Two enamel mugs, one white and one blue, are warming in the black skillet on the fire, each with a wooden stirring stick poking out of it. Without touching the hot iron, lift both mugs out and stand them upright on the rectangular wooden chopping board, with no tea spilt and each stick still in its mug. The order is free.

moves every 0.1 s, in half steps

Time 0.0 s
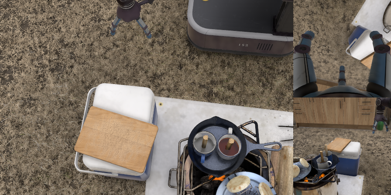C571 R451832440500600500486500401142t500418647i571541647m429541647e472770455

hold
R503500490497500500500t500506500i495497500m505497500
R505500476494500499500t500512500i490494500m510494500
R513500446490502497500t500511500i490494500m510494500
R521498416484504495500t500509499i492496499m508496499
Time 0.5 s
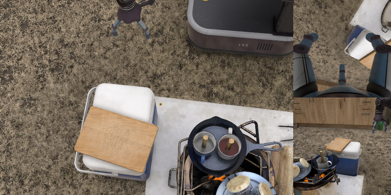C571 R452832437500600497486498401126t500429647i561535647m439535647e472770453

R531496389477506492500t500500501i496498501m504498501
R539494373473506490500t500510502i483490502m517490502
R544490367472506488500t500499500i499499500m501499500
R550488365472506486500t500501499
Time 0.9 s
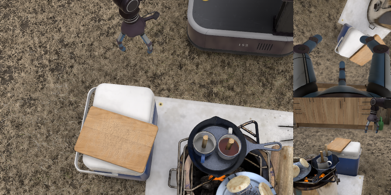C571 R458831417505599484483485403104t500436648i550529648m450529648e474770443

R554484367471508484500t500504499i496498499m504498499
R558482369473508483500t500500499i504502499m496502499
R562480371474508482500
R563478373476508480500
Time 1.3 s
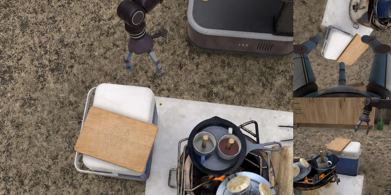C571 R467828395513594470477473407112t500435647i555532647m445532647e477770432

R567476375475508479500t500499500
R571472377476508478500
R575470379478508476500
R577468382480508475500
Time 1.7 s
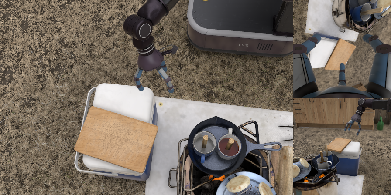C571 R479824375522588457469465412116t500434647i557533647m443533647e481770420

R581466384478508474500
R584464387480508472500
R585462389480508472500
R587460392482508471500
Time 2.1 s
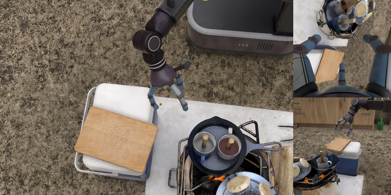C571 R492818356532579447459461418116t500434647i557533647m443533647e487770409

R586460401483508470500
R580462412486506471500
R565468430488504477500
R548476450493502483500
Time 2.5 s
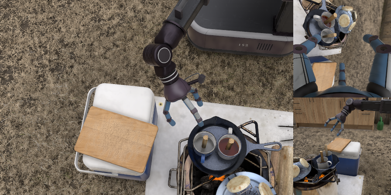C571 R506812340541568440450461422116t500434647i557533647m443533647e493770399

R529484469495502489500
hold
hold
hold
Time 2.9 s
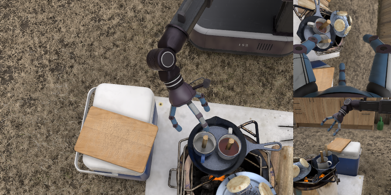C571 R509810336543565438448462424116t500434647i557533647m443533647e495770396

hold
hold
R501508502e501508502
R501520502e501522502
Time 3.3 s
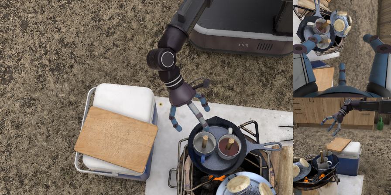C571 R509810336544565438448462424116t500434647i557533647m443533647e495770396

R500538500e500538500
R500554500e502550499
R500568500e502558496
R500572500e502560496
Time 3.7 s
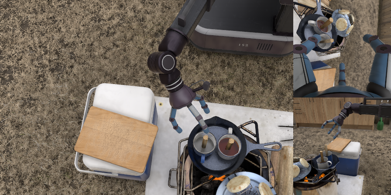C571 R509817336543565438448462424116t500434647i557533647m443533647e495777396

R500572500e502560496
R500568500e502560499
R500566500e500560500
R500566500e500560500
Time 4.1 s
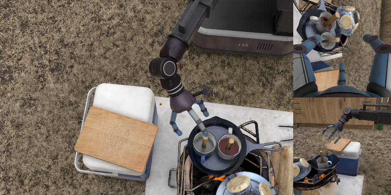C571 R509828336543566439448463423116t500434647i557533647m443533647e495787396

R500566500e500560500
R498568501e500560500
R498566501e500560500
R500564500e500560500
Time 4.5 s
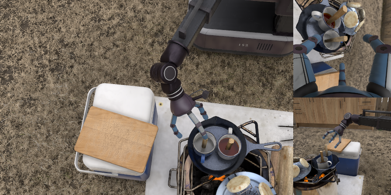C571 R509838336543567439448463423116t500434647i557533647m443533647e495797396

R500558500e500560503
R500546500e498554504
R500530500e498536504
hold
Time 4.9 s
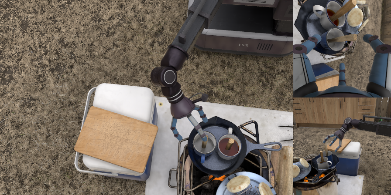C571 R509846336543565438448462424116t500434647i557533647m443533647e495806396

hold
hold
R508500494
R518504484501500502500
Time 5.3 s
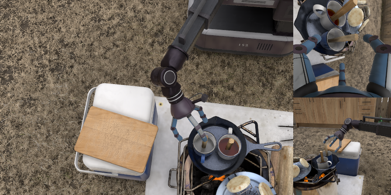C571 R510847336544565438448462424116t500434647i557533647m443533647e495807396

R535512470506500505500
R545524457513500511500
R546534452519500513500
R542538452523500515500
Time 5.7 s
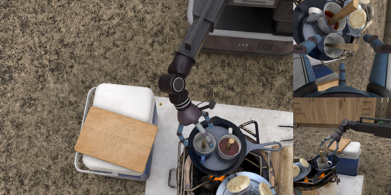C571 R516850330541570442449464422116t500434647i557533647m443533647e502807389

R530536463522500516500
R522530472519500513500
R513520483514500509500
R507514490509500506500
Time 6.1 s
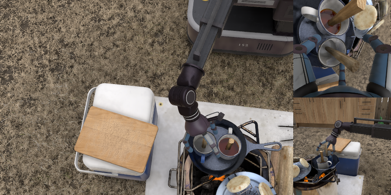C571 R520855325535579450452470418116t500434647i557533647m443533647e508807379

R504508495505500504500
hold
R500500500
Rt500505500i498499500m502499500
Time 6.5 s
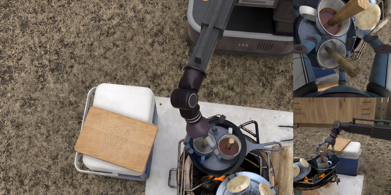C571 R520856325534581452452471417116t500434647i557533647m443533647e509807378

Rt500510500i493496500m507496500
Rt500512500i490494500m510494500
R500500500i490494500m510494500
Rt500505500i490494500m510494500
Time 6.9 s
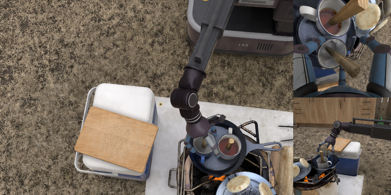C571 R520856325534581452452471417095t500445647i548527647m452528647e509807378

Rt500493500i499500500m501499500
Rt500498500i497498500m504497500
Rt500502500i496498500m506496500
Rt500503501m507496500
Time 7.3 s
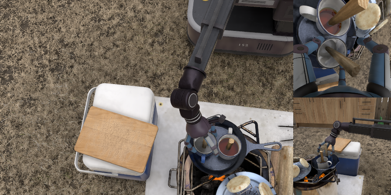C571 R520856325534581452452471417091t500442647i543525647m455526647e509807378

R500496503497500500500t500509500i491495499m511494499
R498492504496500498500t500510500m511493499
Rt500510499i493496499m510492499
Rm508490498
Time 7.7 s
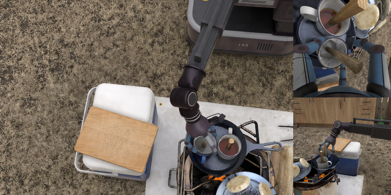C571 R520856325534580451452470418081t500445647i535520646m458528647e508806379

R498498501499500498500i498499500
Rm508489499
hold
R500500500
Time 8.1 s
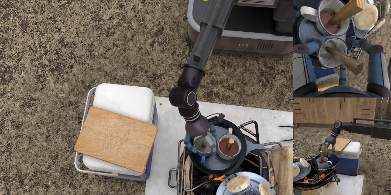C571 R520855325535579450452470418079t500445646i533519646m458527647e508806379

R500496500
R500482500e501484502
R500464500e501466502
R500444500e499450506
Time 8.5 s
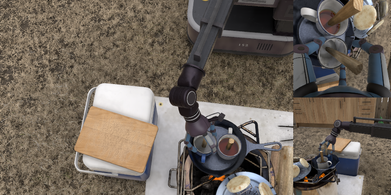C571 R520853325535579450452470418079t500445646i533519646m458527647e508804379

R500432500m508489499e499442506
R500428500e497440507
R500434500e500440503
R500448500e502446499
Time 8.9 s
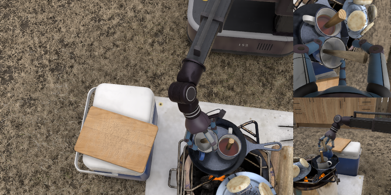C571 R520843325536578449451469418079t500445646i533519646m457526647e508795379

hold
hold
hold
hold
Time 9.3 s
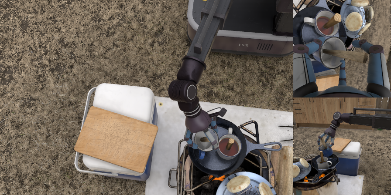C571 R520839325535579450452470418079t500445646i533519646m457526647e508790379

hold
R497498502m507489499
R492496503497502500500
R484492505496504498500
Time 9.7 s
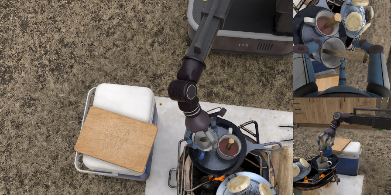C571 R520839325535579450452469418079t500445646i533519646m457526647e508790379

R475488506492508496500
R461484508491510494500
R448480510488514494500
R432478512487518492500
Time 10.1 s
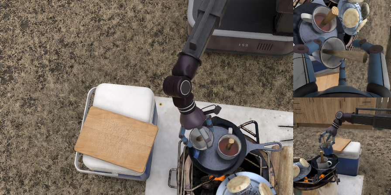C571 R514837326535576444447467422079t500445646i533519646m457525647e503790383

R417476516485524493500
R400474518485528493500
R388474519485532493500
R376476520485534493500
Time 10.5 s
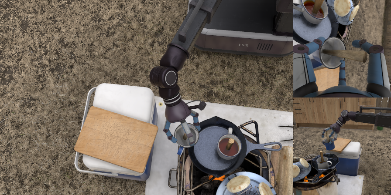C571 R499833328529569434435463434079t500445646i533519646m457525647e494790391

R370478522486538495500
R366482523488538497500
R365482521489540498500
R365486521492540499500
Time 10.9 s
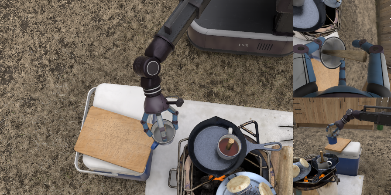C571 R478829332516563424422461451079t500445646i533519646m457525647e482790399

R365488521493540500500
R365490521496540501500
R365492521496540501500
R366494520497540500500
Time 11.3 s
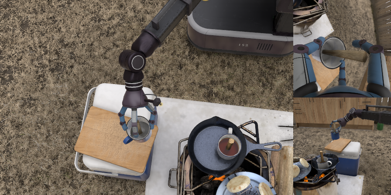C571 R455828335498561420413460471079t500445646i533519646m456525647e472790403

R368496519498538501500
R372496518498536501500
R381496517498534501500
R393496516498532501500
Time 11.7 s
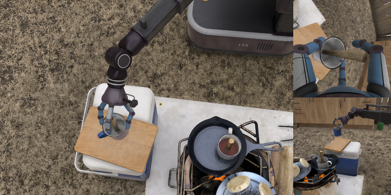C571 R434827338482560422409460490080t500445646i533519646m456525647e461790405

R405498515500530500500
R418500513500526500500
R429500512500522500500
R443500510500518500500
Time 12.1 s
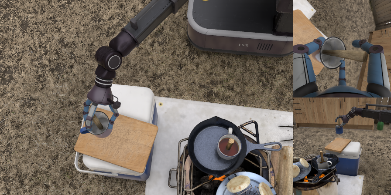C571 R419827340470559425409460504080t500445646i533519646m456525647e454790404

R455498506500514500500
R468498503
R478498504500506500500
hold
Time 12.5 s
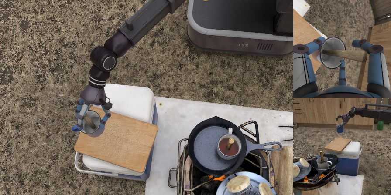C571 R412827341466559427409460510080t500445646i533519646m456525647e451790404

hold
hold
R500500500
hold
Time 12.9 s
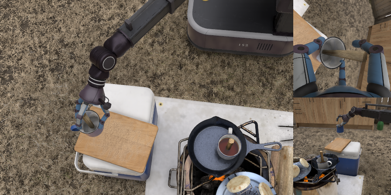C571 R412827341465559427409460511080t500445646i533519646m456525647e451790404

hold
R500502500
R500512500e500514500
R500530500e500530500
